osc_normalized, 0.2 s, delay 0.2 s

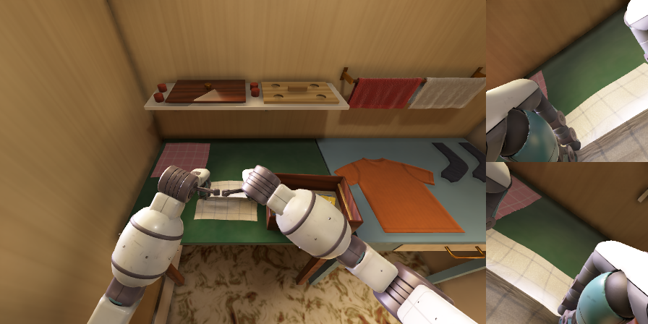R 615 -26 56, 1 0 -100, 100 1 1, 0, tips 17 48 153, 26 62 154, 6 64 154. L 617 152 56, 1 1 -100, -100 1 -1, 0, tips 22 -50 154, 33 -63 155, 6 -60 154. Base. Head 0 46. Camera 188 0 682, 70 0 -72, 0 -100 0

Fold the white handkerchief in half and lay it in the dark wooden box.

[0.006, -0.009, 0.137, 0.002, -0.009, 0.001, 0.99, 0.000, 0.000, 0.000, 0.000, 0.000, 0.000, 0.000, 0.000, 0.000, 0.004, -0.008, 0.138, -0.001, -0.010, -0.004, 1.00, 0.000, 0.000, 0.000, 0.000, 0.000, 0.000, 0.000, 0.000, 0.000, 0.000, 0.000, 0.000, 0.000, 0.000]
